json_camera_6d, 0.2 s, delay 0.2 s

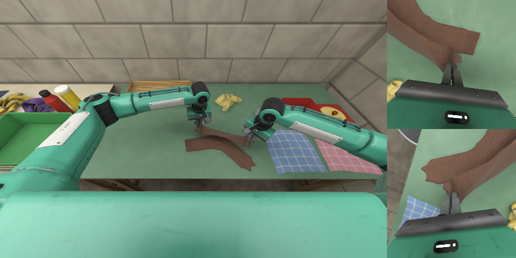R 281 53 633, 1 57 82, -66 -61 43, 4. L 26 -22 688, 0 58 81, -99 14 -10, 4. Base. Head 0 54. Camera 662, 0 -58 -81
{"right": {"position": [0.281, 0.053, 0.633], "rotation": [-0.747, 0.547, -0.377, -0.664, -0.610, 0.432], "gripper": 0.004}, "left": {"position": [0.026, -0.022, 0.688], "rotation": [0.166, 0.801, -0.576, -0.986, 0.135, -0.097], "gripper": 0.004}, "base": [0.000, 0.000, 0.000], "head": [0.002, 0.948]}

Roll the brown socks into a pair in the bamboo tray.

{"right": {"position": [0.276, 0.086, 0.646], "rotation": [-0.746, 0.548, -0.377, -0.665, -0.609, 0.431], "gripper": 0.000}, "left": {"position": [0.019, 0.008, 0.700], "rotation": [0.168, 0.800, -0.575, -0.986, 0.137, -0.098], "gripper": 0.000}, "base": [0.000, 0.000, 0.000], "head": [0.003, 0.948]}
